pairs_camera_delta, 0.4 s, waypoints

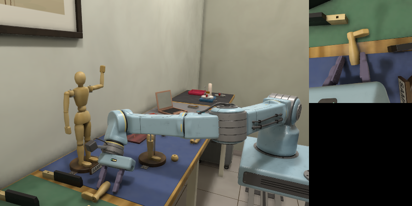R -151 234 654, -23 88 -41, -94 -9 32, 40. Base. Camera 1223, 2 -97 -24

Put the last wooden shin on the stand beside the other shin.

position x=+0 y=+3 z=-1 rotation rx=+0.0 ry=-0.1 rz=-0.1 grip=-39 | base forward=+0 left=+1 turn_left=+0.0
